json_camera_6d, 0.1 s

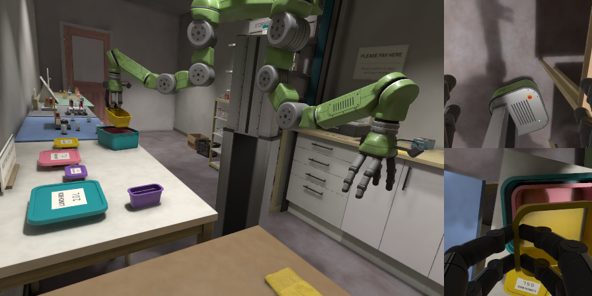R -574 -211 1270, -19 93 32, 73 36 -59, 0, tips 19 -8 146, 18 6 146, -18 7 146, -18 -7 146. L 397 106 654, -10 96 25, -86 4 -51, 126, tips 18 74 147, 18 -74 147, -18 -74 147, -18 74 147. Base. Camera 357, 10 -96 -24
{"right": {"position": [-0.574, -0.211, 1.270], "rotation": [0.657, -0.119, 0.744, 0.728, 0.356, -0.586], "gripper": 0.000, "thumb": [0.019, -0.008, 0.146], "index": [0.018, 0.006, 0.146], "middle": [-0.018, 0.007, 0.146], "ring": [-0.018, -0.007, 0.146]}, "left": {"position": [0.397, 0.106, 0.654], "rotation": [0.505, 0.265, -0.821, -0.857, 0.042, -0.514], "gripper": 0.126, "thumb": [0.018, 0.074, 0.147], "index": [0.018, -0.074, 0.147], "middle": [-0.018, -0.074, 0.147], "ring": [-0.018, 0.074, 0.147]}, "base": [0.000, 0.000, 0.000]}

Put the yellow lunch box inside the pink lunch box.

{"right": {"position": [-0.574, -0.198, 1.272], "rotation": [0.657, -0.119, 0.744, 0.728, 0.356, -0.586], "gripper": 0.000, "thumb": [0.019, 0.004, 0.140], "index": [0.018, -0.011, 0.137], "middle": [-0.018, -0.012, 0.136], "ring": [-0.018, 0.013, 0.136]}, "left": {"position": [0.397, 0.106, 0.655], "rotation": [0.505, 0.266, -0.821, -0.857, 0.041, -0.514], "gripper": 0.126, "thumb": [0.018, 0.074, 0.147], "index": [0.018, -0.074, 0.147], "middle": [-0.018, -0.074, 0.147], "ring": [-0.018, 0.074, 0.147]}, "base": [0.000, 0.000, 0.000]}
